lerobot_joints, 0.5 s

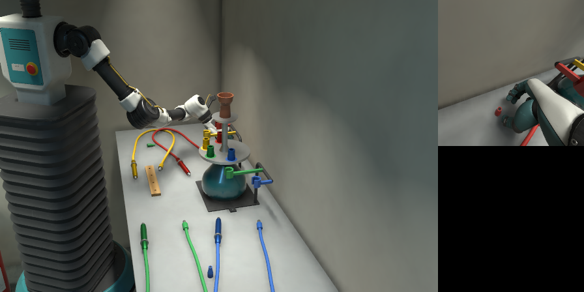R joints -1 38 74 -3 -71 119, 351 -626 63, 29 -11 -95, -34 -94 0, 32, tips 15 23 124, 24 70 126, 6 70 125, -10 40 66, -22 39 59. Torso joints 432. Base. Camera -1370 -1061 922, 87 23 -44, 26 -96 1
{"j1.pos": -1.3, "j2.pos": 37.6, "j3.pos": 74.0, "j4.pos": -3.5, "j5.pos": -71.3, "j6.pos": 118.8, "grip.pos": 34, "thumb_x.pos": 14.9, "thumb_y.pos": 22.9, "thumb_z.pos": 124.5, "index_x.pos": 23.7, "index_y.pos": 70.1, "index_z.pos": 125.6, "middle_x.pos": 6.5, "middle_y.pos": 70.4, "middle_z.pos": 125.1, "ring_x.pos": -9.8, "ring_y.pos": 40.2, "ring_z.pos": 65.7, "little_x.pos": -21.6, "little_y.pos": 39.1, "little_z.pos": 59.2, "t1.pos": 431.8, "forward.pos": 0.0, "left.pos": 0.0, "turn_left.pos": 0.0}

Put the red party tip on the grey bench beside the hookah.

{"j1.pos": 7.0, "j2.pos": 32.3, "j3.pos": 58.3, "j4.pos": -9.6, "j5.pos": -62.3, "j6.pos": 117.4, "grip.pos": 34, "thumb_x.pos": 15.1, "thumb_y.pos": 23.1, "thumb_z.pos": 124.5, "index_x.pos": 23.6, "index_y.pos": 70.8, "index_z.pos": 125.8, "middle_x.pos": 6.5, "middle_y.pos": 70.3, "middle_z.pos": 125.1, "ring_x.pos": -9.8, "ring_y.pos": 40.2, "ring_z.pos": 65.8, "little_x.pos": -21.4, "little_y.pos": 39.1, "little_z.pos": 59.3, "t1.pos": 431.7, "forward.pos": 0.1, "left.pos": 0.0, "turn_left.pos": 0.0}
